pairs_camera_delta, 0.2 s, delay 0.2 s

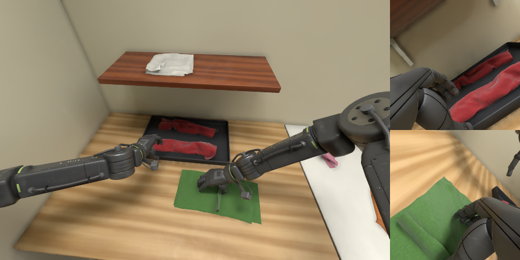R 65 228 630, -4 71 71, -99 -13 7, 78, tips 14 -5 104, 18 86 105, 3 86 105, -11 87 102, -23 85 87. L -139 76 632, 21 44 88, -10 90 -43, 46, tips 13 -10 104, 18 -69 105, 3 -69 105, -11 -69 102, -23 -71 92. Base. Head 6 45. Camera 1470, 0 -71 -70

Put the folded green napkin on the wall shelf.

R: position x=+5 y=-2 z=-5 rotation rx=+0.0 ry=+1.3 rz=+0.4 grip=-7 thumb thumb_x=-1 thumb_y=+4 thumb_z=+1 index index_x=+0 index_y=-3 index_z=+0 middle middle_x=+0 middle_y=-4 middle_z=+0 ring ring_x=+0 ring_y=-7 ring_z=+0 little little_x=+0 little_y=-4 little_z=+2 | L: position x=+0 y=+0 z=-1 grip=+1 thumb thumb_x=+0 thumb_y=+0 thumb_z=+0 index index_x=+0 index_y=+0 index_z=+0 middle middle_x=+0 middle_y=+0 middle_z=+0 ring ring_x=+0 ring_y=+0 ring_z=+0 | base forward=+0 left=+0 turn_left=+0.0 | head pan=+0.0 tilt=+0.2
